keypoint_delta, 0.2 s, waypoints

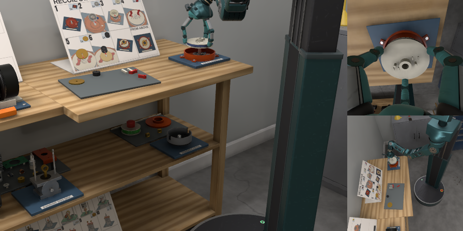R 116 467 1877, 0 100 0, 100 0 9, 105, tips 0 -61 153, 53 30 153, -53 31 153. Base. Camera 555, 1 40 92, 100 -2 0

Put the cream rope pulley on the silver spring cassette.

R500511500515500501486500498t500513500i483490499m517490499 B500500500
